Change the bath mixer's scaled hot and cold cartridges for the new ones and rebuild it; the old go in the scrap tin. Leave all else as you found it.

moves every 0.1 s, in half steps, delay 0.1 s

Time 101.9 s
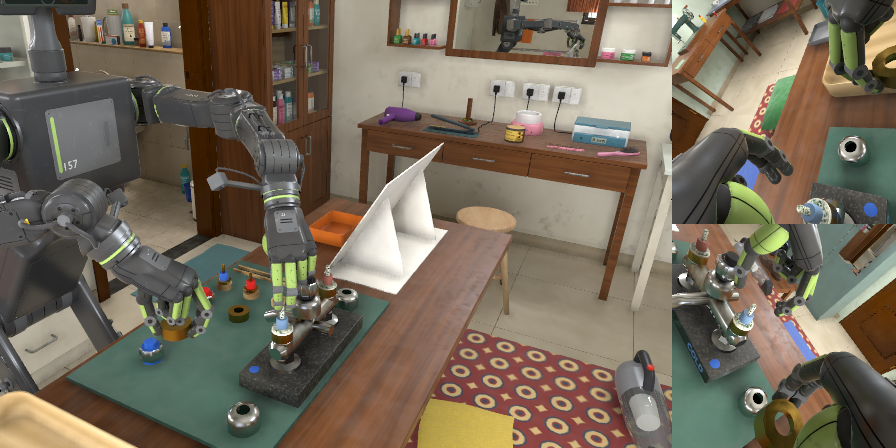C523 R445615417500600500600500505037t514521624i524573626m507572625r490543556l478542551e346578410 L482613443500600500473500596052t515487624i524420626m507420625r490460566l479461559e449561537

hold
L501522504t500495500i500505500m500505500e495530493
L503548503t500488500i500512500m500512500e491548488
L501558504t500488500i500512500m500512500
L501548504t500489500i500513500m500513500
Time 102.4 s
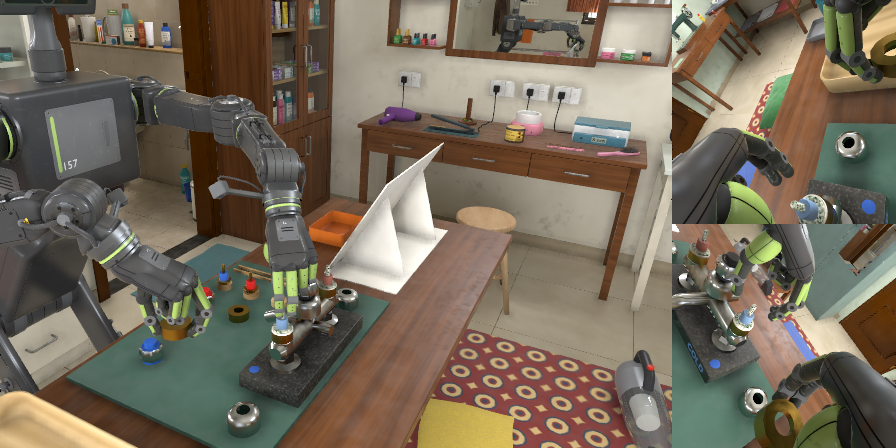C523 R444615417500600500600500505037t514521624i524573626m507572625r490543556l478542551e346578410 L483618443500600500473500596044t515483625i524425626m507424626r490460566l479461559e448566537

Rt504525493 L498528505t500489500i500506500m500506500
Li500506500m500506500
Lt500496500i500504500m500504500
Lt500498499i500503499m499503499
Lt501490497i499506498m499505498r500500498l500499498
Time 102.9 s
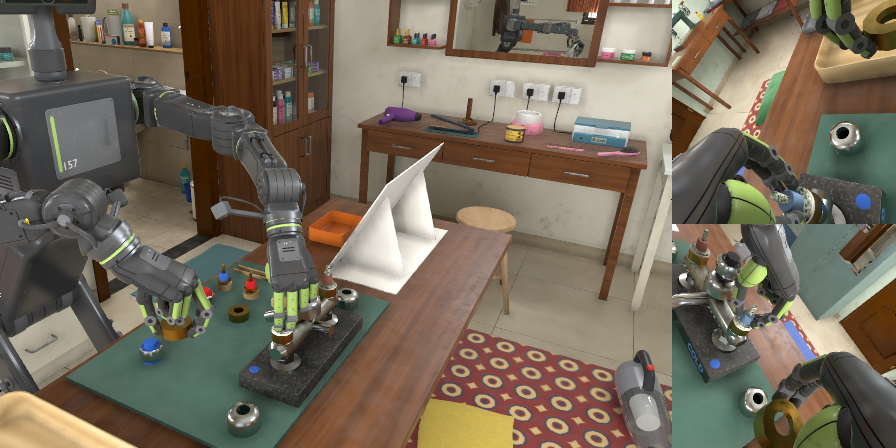C523 R444615417500600500600500505037t515521624i524573626m507572625r490543556l478542551e346578410 L483626443500600500473500596016t515469625i524438626m507437626r490460566l479461559e448570536

Lt501483494i499508497m499508496r500500497l501500497
Lt502481493i498509497m500508496
Lt501481493i498510497m500509496r500500497l501500497
L499496504t501481493i498511496m500510496r500500497
L500494506t501481493l500500498
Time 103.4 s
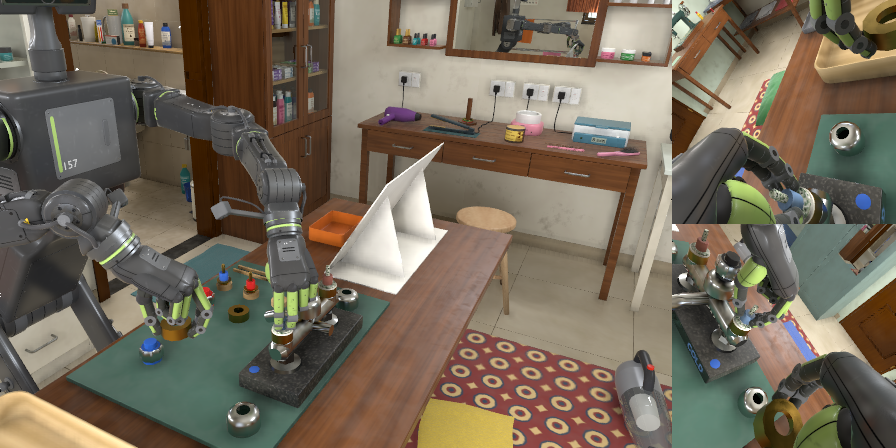C523 R445615417500600500600500505037t515521624i524573626m507572625r490543556l478542551e346578410 L483626443500600500473500596012t516466623i523439625m506439625r490460563l479461556e448570536

Lr500500497l500500498
L498496505t501483494i498510497m499509496l500500498
Lt501484494i498509497m499508496r500499497l500499498
Lt500485495i498508498m500507497l500499498
L498480505t500487496r500499498
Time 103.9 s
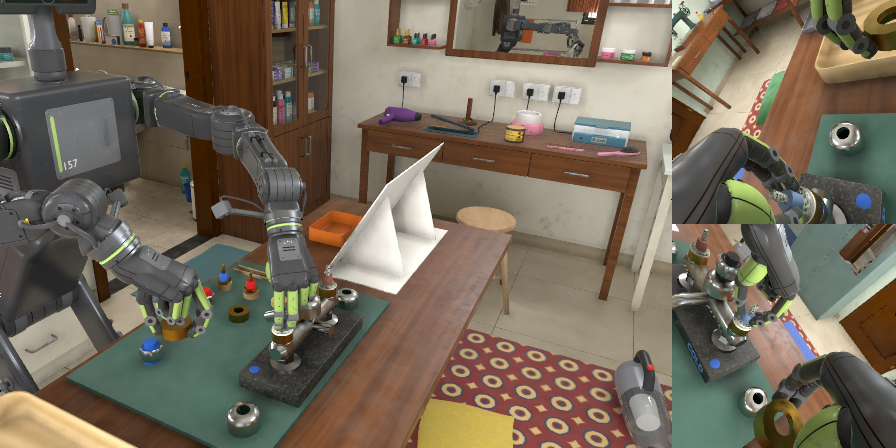C523 R445615417500600500600500505037t515521624i524573626m507572625r490543556l478542551e346578410 L483625443500600500473500596011t516466624i524440625m506440625r490460559l479461553e448570536

L498450505i499508498m500506498r500499498l500499499
L499426515t500488496i499507497l500499499
L498416535500496500500t500489497i499506498m500505498r499499499
L498422560500492500500t500490497i499505498r499498499l500499499e538444565
L499440585500488500500t500491497e543444589
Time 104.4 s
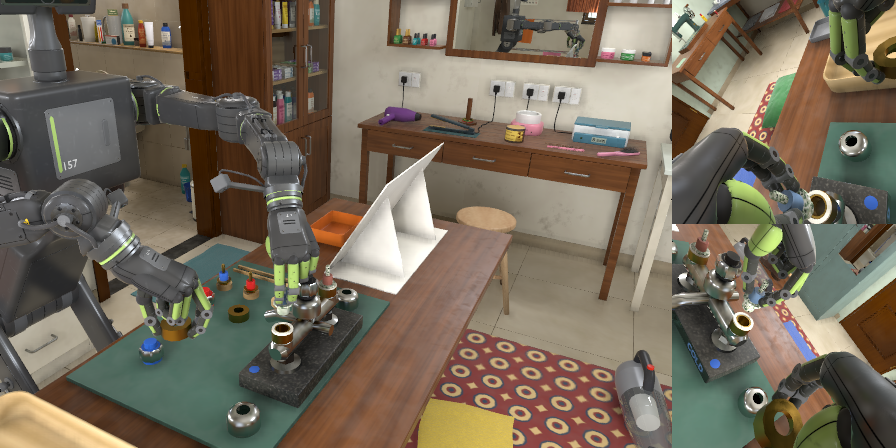C523 R445615417500600500600500505037t515521624i524573626m507572625r490543556l478542551e346578410 L484612446500600500472500596012t515467624i524440625m506439625r490458556l478459551e452562542

L498464601500486500500m500504498e539456603
Rt502526493 L498486607501486502500e532472601
L498504607501486502500t501489497m500505498e523482600
L499516604501484502500t501486496i499507498m499507498
L498522607503484501500t502485495m499507497
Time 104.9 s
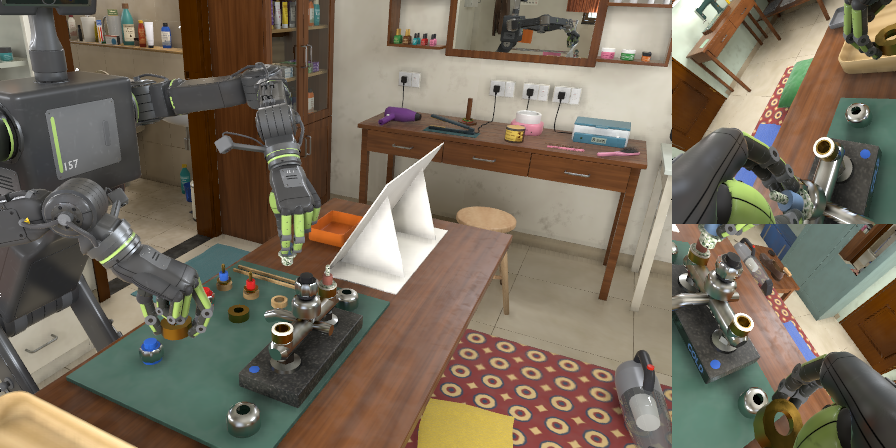C523 R445615417500600500600500505037t515521624i524573626m507572625r490543556l478542551e346578410 L483604472501600499460501592013t515467624i524440625m506439625r490457556l478458550e462550570

L498524607502484499500
L497524605500484500500t501487496
L499524604501484502500e493506592
L499524604501486502500t501489497m500506498e487506588
L499524604502486499500i499506498e481510590
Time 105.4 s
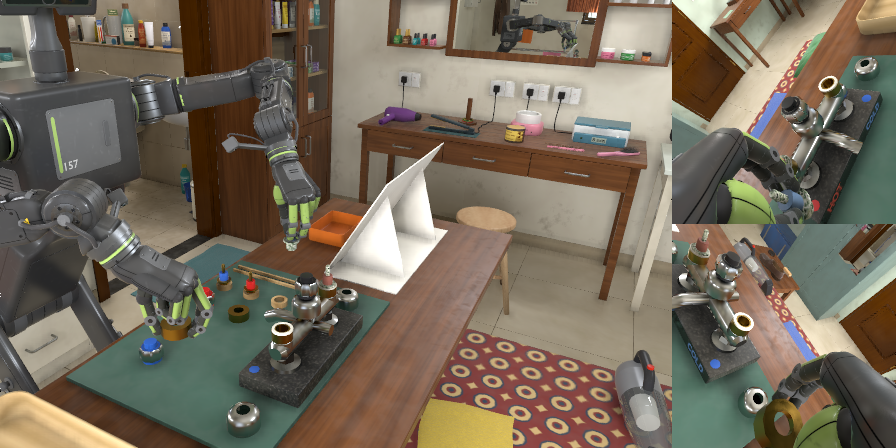C523 R445615417500600500600500505037t515521624i524573626m507572625r490543556l478542551e346578410 L483611500500600499446501584012t515467624i524440625m506440625r490457556l478458550e462551597

L499524604502484499500m500505498e476516587
L498522601501484502500t501490497e471518585
L499524603501486502500t500491497i499505498m500504498e465522581
L499524604500486500500e456524586
L502524601500484500500t500492498i499504499e453522576
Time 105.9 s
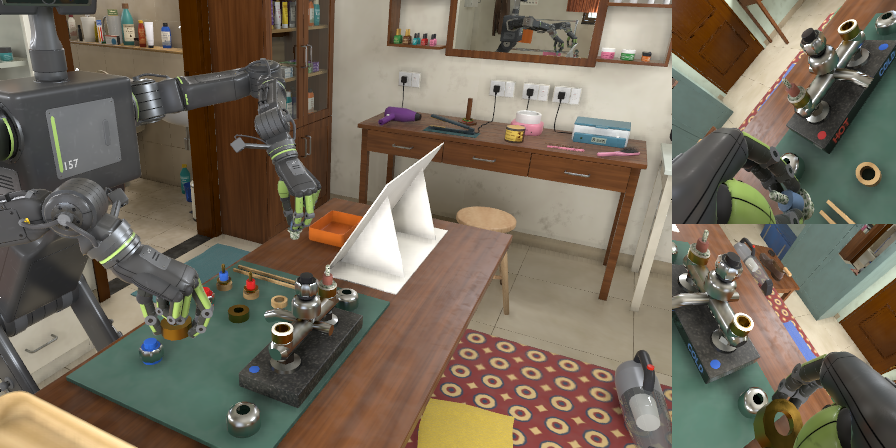C523 R445615417500600500600500505037t515521624i524573626m507572625r490543556l478542551e346578410 L483618528500600500435500576012t515467624i524440625m506440625r490457556l478458550e454555622

L508524599503482501500t501489497i498505499m500505498
L515524601503484501500t501486496i498507498m500506498
L520524597500486500500
L528524596500486500500t501487496
L535524596500486500500t501489497
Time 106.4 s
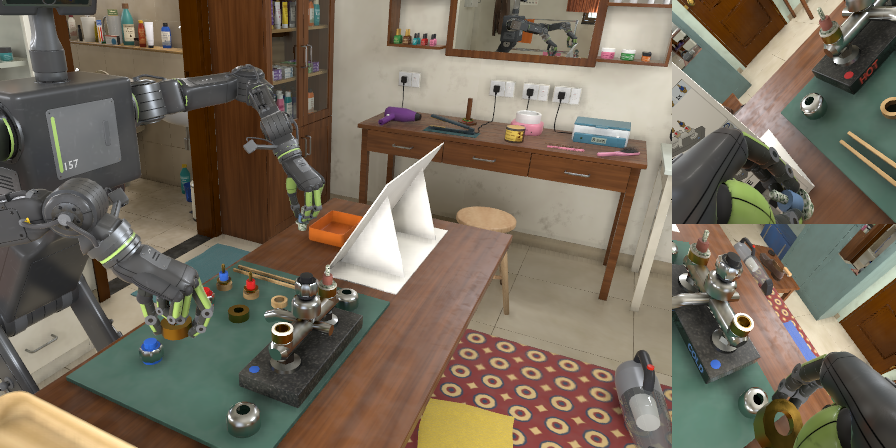C523 R445615417500600500600500505037t515521624i524573626m507572625r490543556l478542551e346578410 L486625556500600500424500565012t515467624i523440625m506439625r490457556l478458550e440562642

L538524593500486500500t501490497i499506498
L541524591502486499500t501491498m500505498
Rt501525493 L543522591502484499500t501492498i499505498
L541522591500484500500m500504498
L538520582500486500500t501493498i499504499
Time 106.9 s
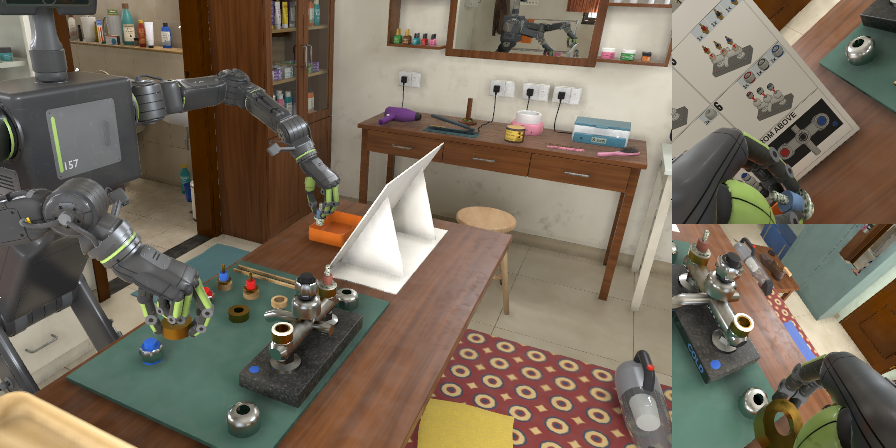C523 R445615417500600500600500505037t515521624i524573626m507572625r490543556l478542551e346578410 L498633582500600500415500553013t515468624i523440625m506440625r490457556l478458550e428566651

L531516568500488500500m501503499l500500501
L521510546t500492498r500500501
L507502521501496497500
L499498504t500493498
Lt500494499i500504499
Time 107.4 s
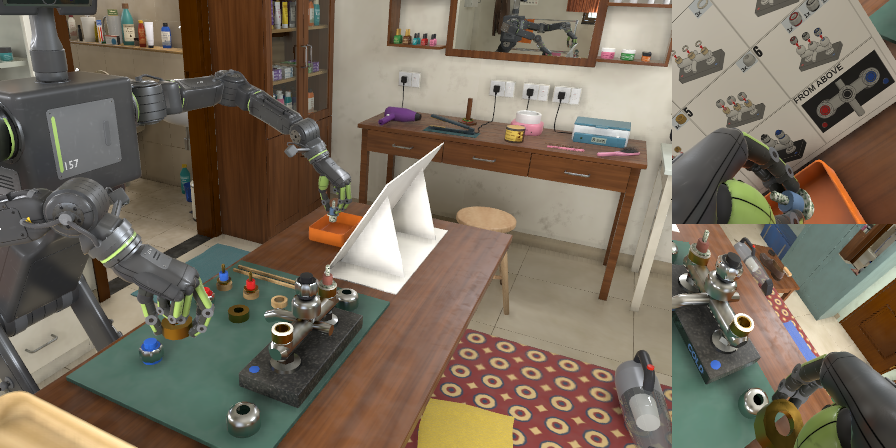C523 R445615417500600500600500505036t514521624i524573626m507572625r490543556l478542551e346578410 L505637598500600500411500546013t515468624i523440625m507439625r490457556l478458551e425567653

Lt500495499i500503499m500503499r500501501l501501501
Rt504525493i498487497 Lm500502499
Lt501496499i499502499r500501502l501501502
L499496496t501497499r500501502l501501502
L498498494t501498499i500501499m499501499r500501503l501501503
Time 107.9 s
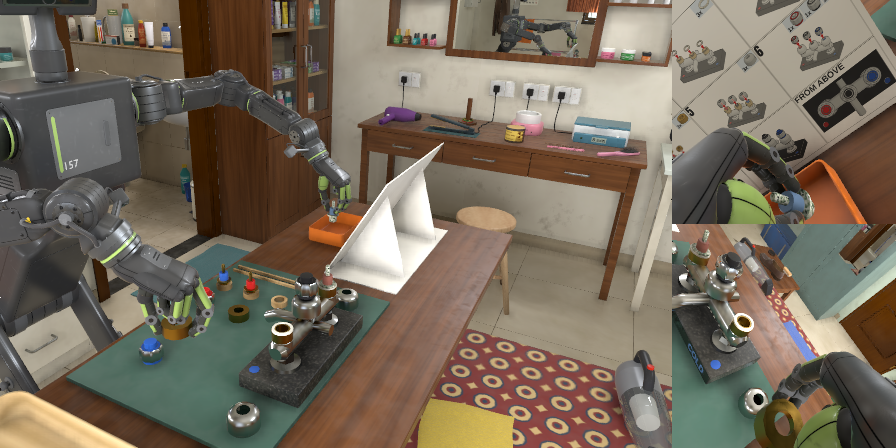C523 R445615417500600500600500505037t514521624i524573626m507572625r490543556l478542551e346578410 L505637598500600500411500545014t515468625i524440625m507439625r490458558l478459552e425567653

L498498494t500497499r500501503
Lt500493498i500503499m500502499r500500501
Lt501488497i499505499m500505499r500500499l500499499
Lt502483495i498508498m500508497r500499498l500499498
L498510505500502500500t502482494i498509497m499509496r500499497
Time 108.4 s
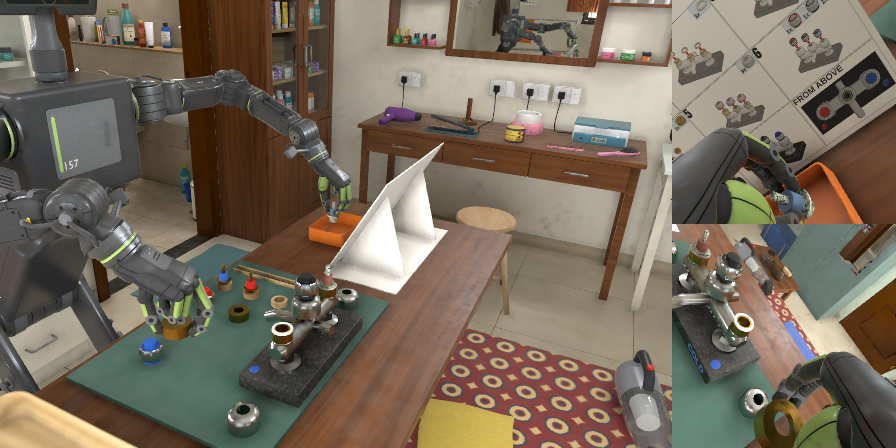C523 R445615417500600500600500505037t515521624i524573626m507572625r490543556l478542551e346578410 L505637597500600500411500545013t515468624i524440625m506439625r490459561l479460555e426567653

L497538510498504501500t501485495m500508496l500499498
L496556512498504501500t501488496i499507497m500506497r500499497l500499498
R498498501 L498558513500504500500t501490497i499506498m500505498
L497542510t501490497
L498518505500502500500l500500499
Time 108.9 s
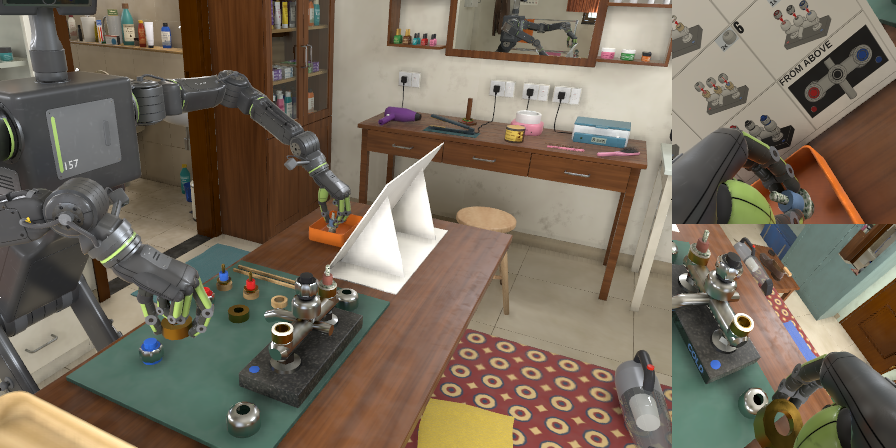C523 R445615417500600500600500505037t515521624i524573626m507572625r490543556l478542551e346578410 L505648600500600500412500548012t515467624i524441625m506440625r490457557l478458552e428568651

Lt501489497
hold
hold
L498498501t500494498i499503499m500502499
L497496499t500500499i500501500m500501500
Lt500502500i500498500m500498500
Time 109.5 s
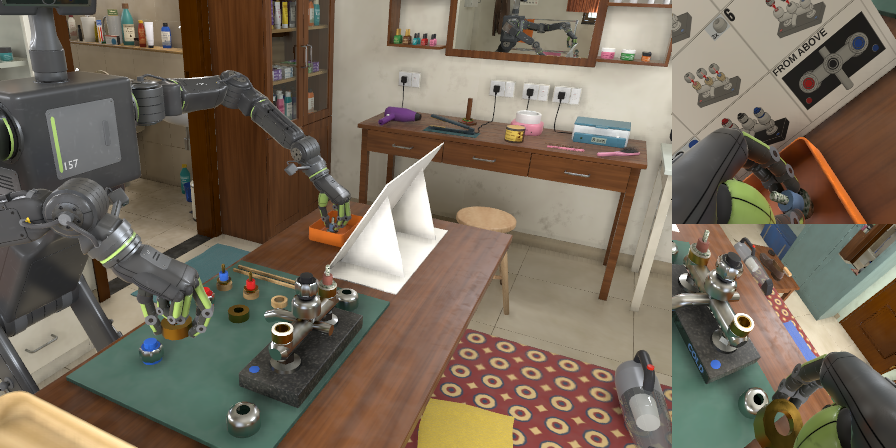C523 R445615417500600500600500505037t515521624i524573626m507572625r490543556l478542551e346578410 L505651600500600500413500549012t515468624i524440625m506440625r490457556l478458551e429568651

L498492501t500504500i500496500m500496500
L498468501t500510500i500488500m500488500r500501502l500500501
L497440497t500519500i500480500m500481500r500502504l501503503
L492422490t500515500i500484500r500501503l501502505
L487422475502504499500t500509500m500491500r500501506l501501503
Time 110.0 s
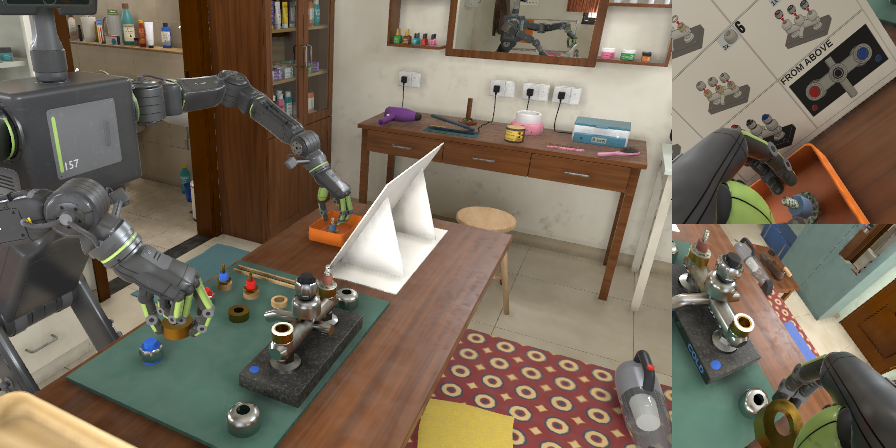C523 R445615418500600500600500505037t515521624i524573626m507572625r490543556l478542551e346578410 L505644600500600500413500549034t515478624i524429625m506428625r490458558l478459552e426567652

L474450446502510499500r500501505l500500502
L462480418500514500500l500500502
L455496406500516500500r500500502
L455500406500516500500r500500502
Re499500498 L453500406498516501500l500500502e541488472
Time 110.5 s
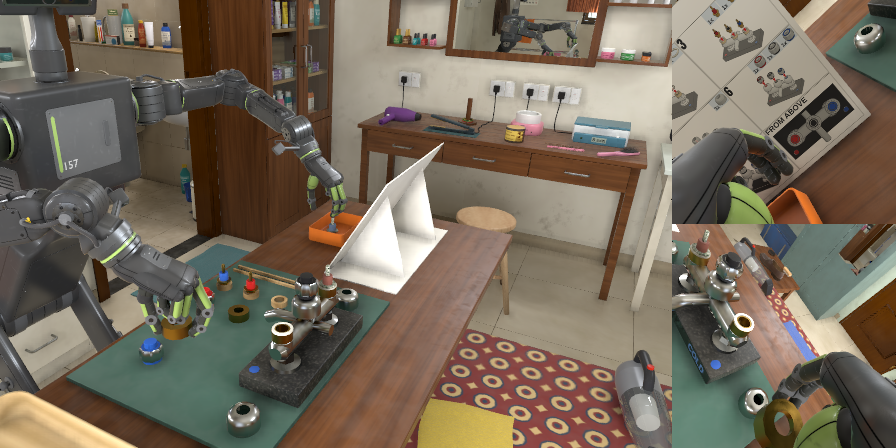C523 R445615417500600500600500505037t515521624i524573626m507572625r490543556l478542551e346578410 L498634584500600500418500557052t515487624i524420625m506420625r490460564l478461557e427567652

L452498409498516501500
L450496408500516500500
L443502412500516500500l501500501
Rt502526493i498486497 L440500415500516500500l501500501
L433500420500516500500
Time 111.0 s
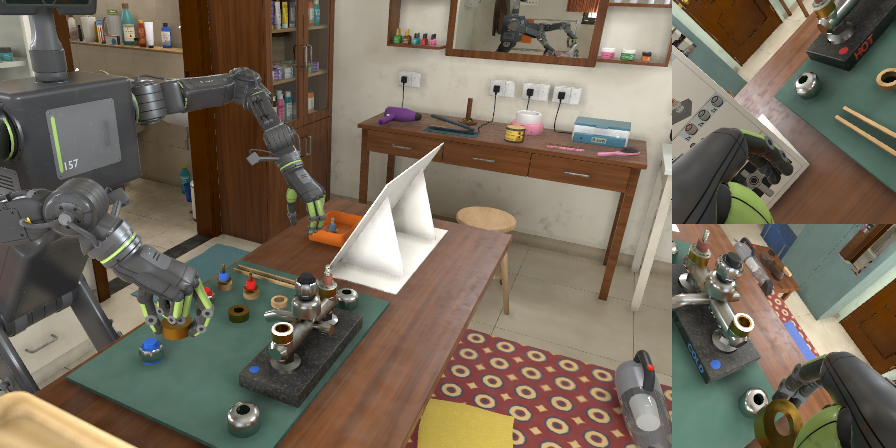C523 R445615417500600500600500505037t515521624i524573626m507572625r490543556l478542551e346578410 L485634558500600500427500569052t515487624i524420625m506420625r490460566l478461559e439564643

L427498426498516501500
L420500431498516501500
L418500436500516500500e539498450
L416500439500516500500e541496443
L415500441500516500500e540502435
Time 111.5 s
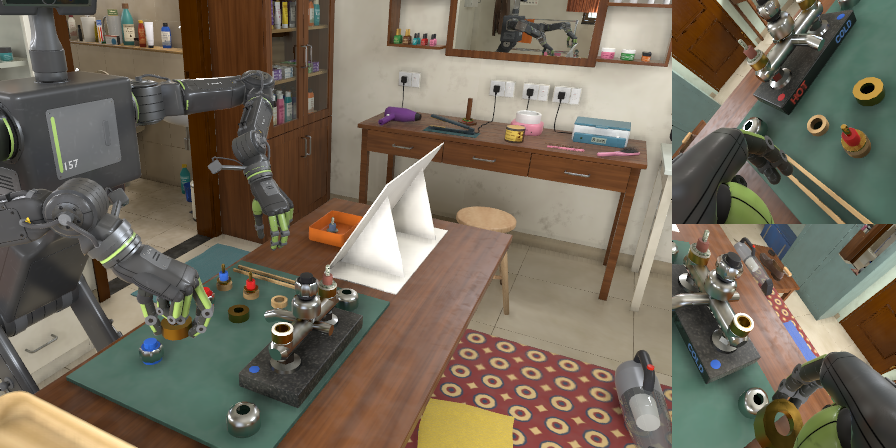C523 R445615417500600500600500505037t514521624i524573626m507572625r490543556l478542551e346578410 L465635538500600500439500579052t515487624i524420625m506420625r490460566l479461559e450564631

L418500442500516500500e540508428
L429500451500512500500e534510435
L443498461498510501500e525508444
L467500480
hold
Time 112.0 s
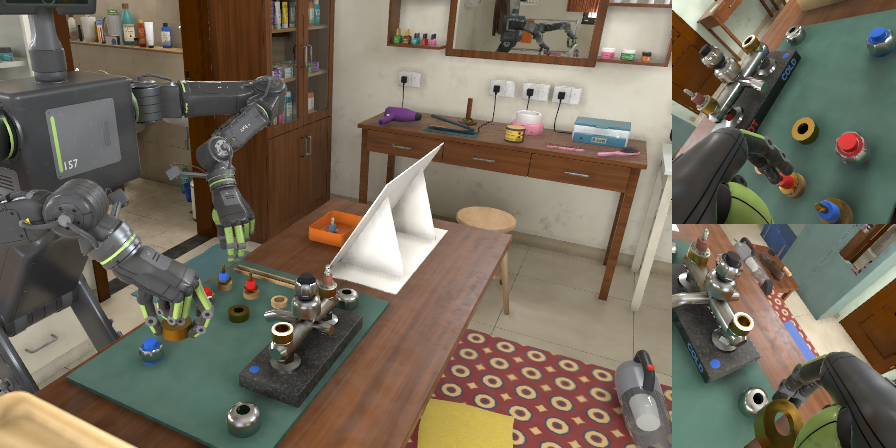C523 R445616417500600500600500505037t514521624i524573626m507572625r490543556l478542551e346578410 L445635523500600500449500586052t515487624i524420625m506420625r490460566l479461559e459565613

hold
hold
hold
hold
L499498503
L499498504
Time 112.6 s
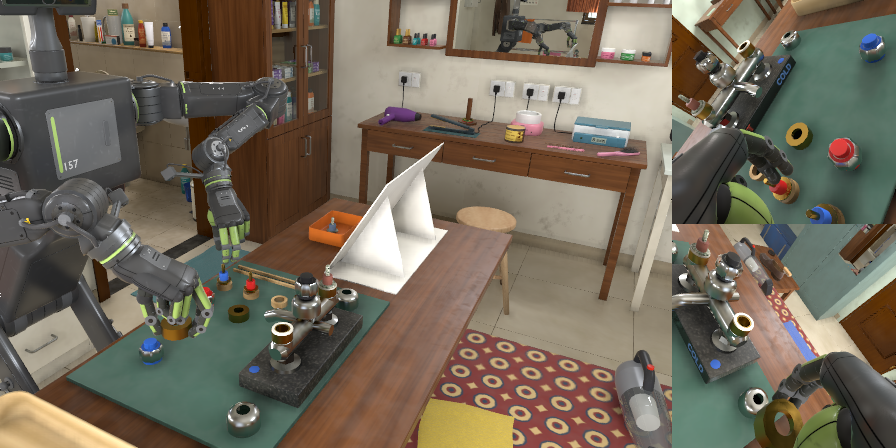C523 R445615417500600500600500505037t514521624i524573626m507572625r490543556l478542551e346578410 L444635522500600500450500586052t515487624i524420625m506420625r490460566l479461559e460566612

hold
hold
hold
L493526505t500488500i500512500m500512500
L490552508
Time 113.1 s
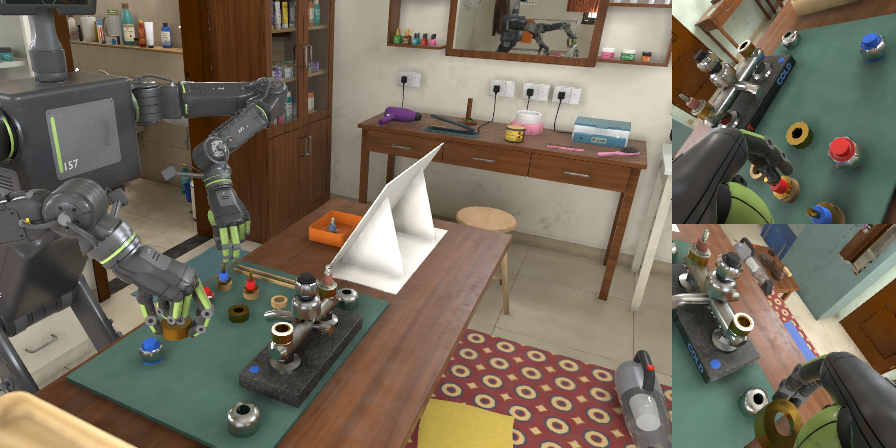C523 R445615417500600500600500505037t514521624i524573626m507572625r490543556l478542551e346578410 L444636522500600500450500586052t515487624i524420625m506420625r490460566l479461559e459566612

L492560507t500488500i500512500m500512500
L495556504t500490500i500511500m500512500
L499532503t500491500i500504500m500505500
Lt500497500i500505500m500505500
L498498501t500497500i500503500m500502500
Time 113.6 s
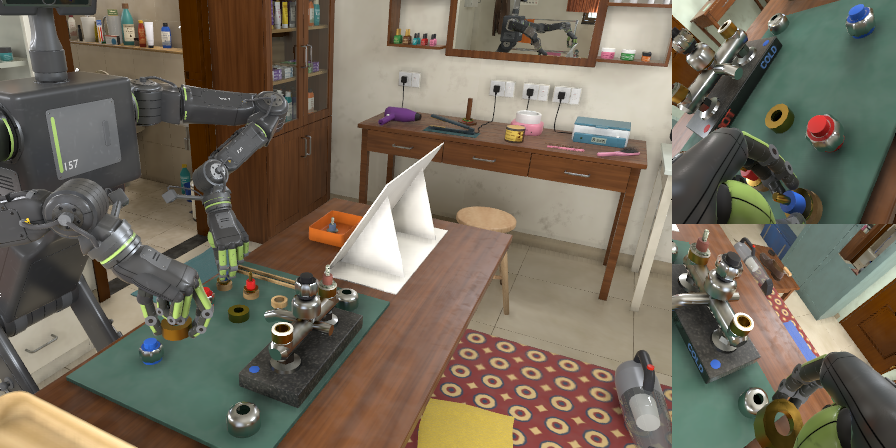C523 R445615417500600500600500505037t514521624i524573626m507572625r490543556l478542551e346578410 L442649523500600500450500587018t515470624i524437625m506437625r490460566l479461559e459575611

Lt500498499i499502499m500502499
Lt501485496i498507498m500507497r500500498l500500499
Lt503474490i498512496m499513495r500500497l500500497
L499494503t504470487i498515494m499515493e501492497
L499466503t503472488i498515494r500500497e503472501
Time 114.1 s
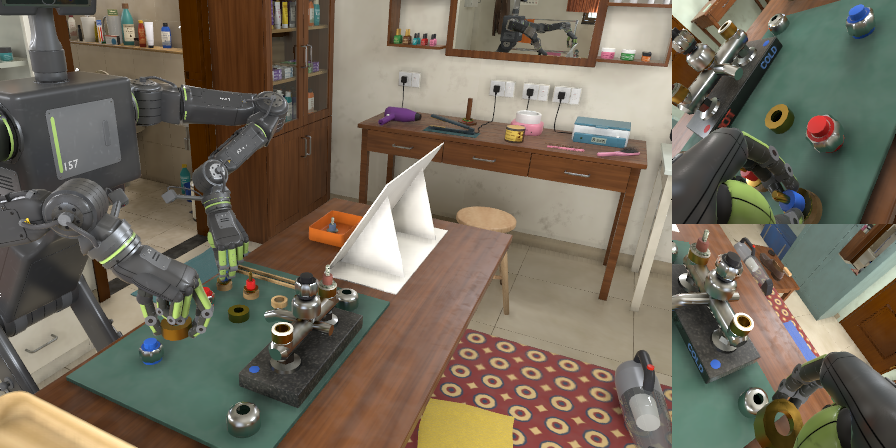C523 R445615417500600500600500505037t514521624i524573626m507572625r490543556l478542551e346578410 L442649523500600500450500586011t515466624i524439625m506440625r490460564l479461557e459575611

L501438497500502500500t502476490i497514495m500513494r500500497l501499498
L513430476500504500500t502479492i497512496m500511495l501499498
L525434451500504500500t502482494i498510497m500509496r500500497l501499498
L536448428500506500500t501486495i499509497m500508497r500500497l500500498
L542464415500508500500t501489497i499507498m500507498l500500498e517466430
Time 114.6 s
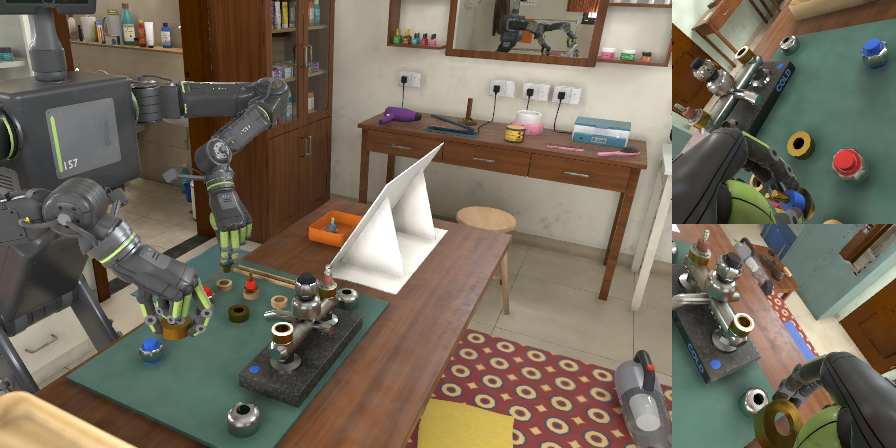C523 R444615417500600500600500505037t514521624i524573626m507572625r490543556l478542551e346578410 L446633516500600500452500588011t515466624i524439625m506440625r490460560l479460554e461565608

L544468410500508500500t501491497i499506498m500505498r500499497l500500498e514464421
L544466410499508498500t500492498i499505499l500499498
L545468412499508498500t500493498i499504499m500504498
L545470414500508500500r499499499
L544468414498508501500m500503499l500499499
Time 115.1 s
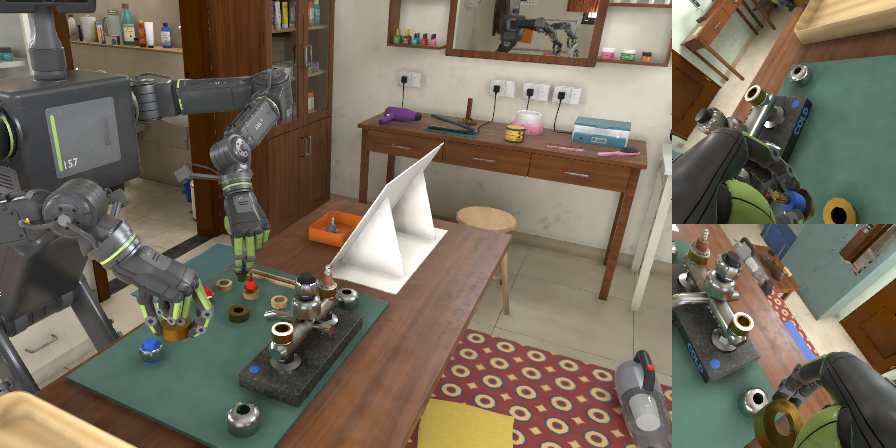C523 R445615417500600500600500505037t514521624i524573626m507572625r490543556l478542551e346578410 L459625490500600501459499591012t515468624i524440625m506440625r491459557l479459551e464557587

L544468414497508499500t500493498r499498499
L545468414497508499500
L545470412497508499500
L545470412499508498500e478510410
L545470414499508498500e471512406
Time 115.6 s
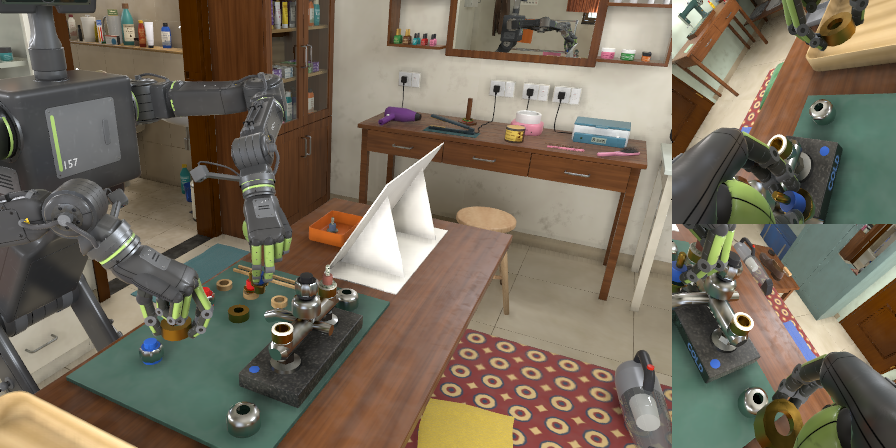C523 R445615417500600500600500505037t514521624i524573626m507572625r490543556l478542551e346578410 L472617465500600500467500594013t515468624i524439625m506440625r490457556l478458551e462556566

L543472419497508499500
L538476429497508499500
L530492442500506500500
L521522463
L512534481499500498500
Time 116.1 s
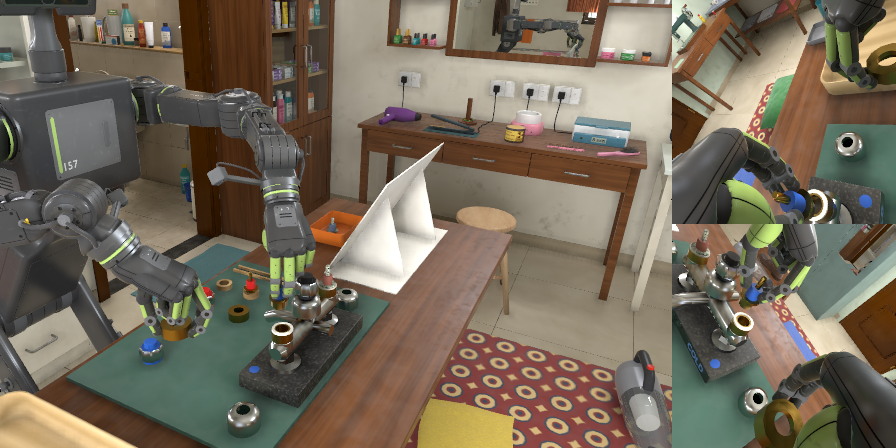C523 R445615417500600500600500505037t514521624i524573626m507572625r490543556l478542551e346578410 L482613445499600501473499596013t514467624i524439625m506440625r490457556l478458551e452561541

L505520496
hold
hold
hold
hold
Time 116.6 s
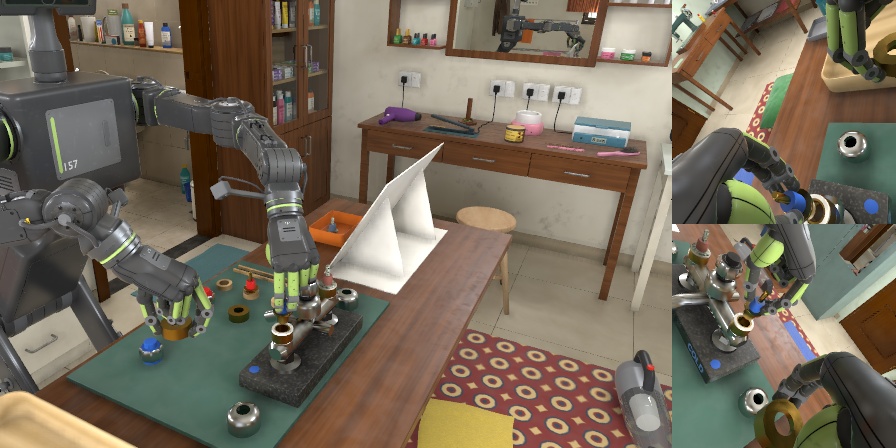C523 R445615417500600500600500505037t514521624i524573626m507572625r490543556l478542551e346578410 L484617443500600500473500596013t514467624i524439625m506440625r490457556l478458551e448565536

hold
L497496503
hold
L496496506
hold
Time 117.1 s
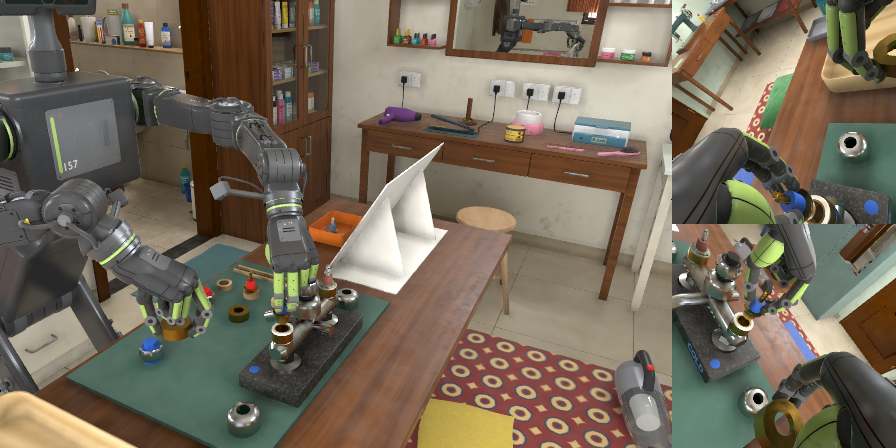C523 R445615417500600500600500505037t514521624i524573626m507572625r490543556l478542551e346578410 L483617443500600500473500596013t514467624i524439625m506440625r490457556l478458551e448565536

hold
L498506505496502501500
L498516507
L498522507496500499500
L498520507
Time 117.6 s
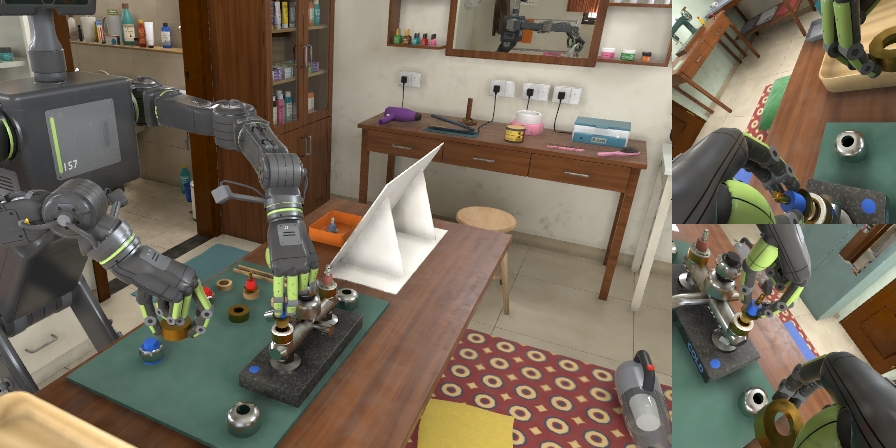C523 R445615417500600500600500505037t514521624i524573626m507572625r490543556l478542551e346578410 L483619443500600499474501596013t514467624i524439625m506440625r490457556l478458551e449567537

L498512505
L497502503
hold
hold
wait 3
L498496507
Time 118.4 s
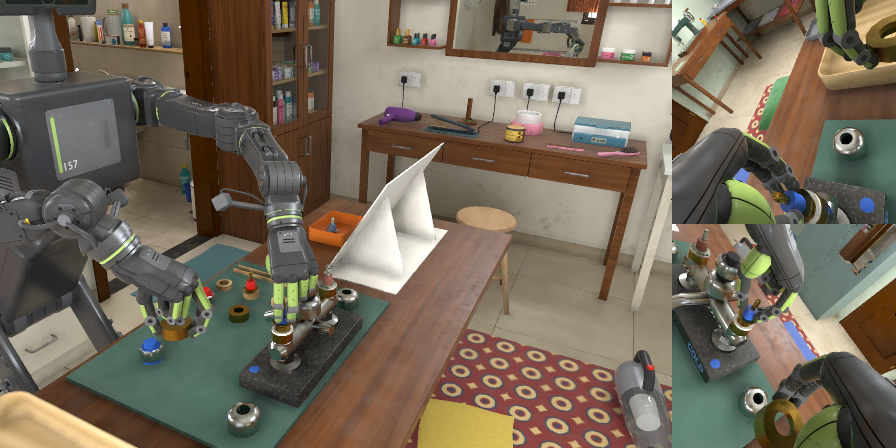C523 R445615417500600500600500505037t514521624i524573626m507572625r490543556l478542551e346578410 L483622443500600498474502596013t514467624i524439625m506440625r490457556l478458551e450569538

hold
hold
hold
L498510505
L498520505
